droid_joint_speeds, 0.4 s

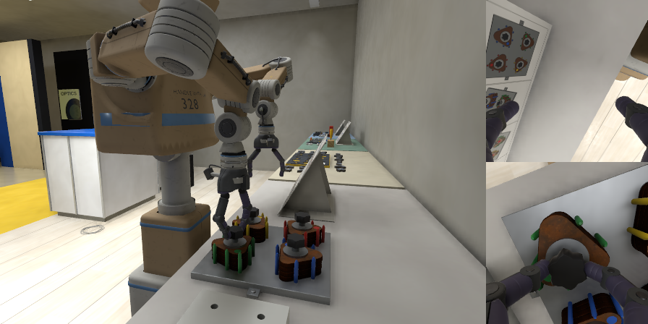R joints 91 35 -112 123 -72 -11 109, 292 -239 91, 0 0 -100, 37 93 0, 31, tips 0 -24 146, 0 24 146. L joints 106 21 -118 129 -63 -3 -143, 276 184 136, 0 0 -100, -92 -40 0, 102, tips 0 60 146, 0 -59 147. Torso joints 617. Base. Camera 484 -810 352, -28 94 -17, 96 29 0

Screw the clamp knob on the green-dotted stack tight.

[0.09, -0.03, -0.06, 0.03, 0.04, 0.05, 1.96, 0.86, 0.000, -0.055, 0.025, 0.000, 0.078, 0.037, 0.04, 0.01, 0.02, 0.02, -0.01, 0.04, 0.02, 0.19, 0.000, 0.000, 0.000, 0.000, 0.000, 0.000, -0.013, 0.000, 0.000, 0.000]
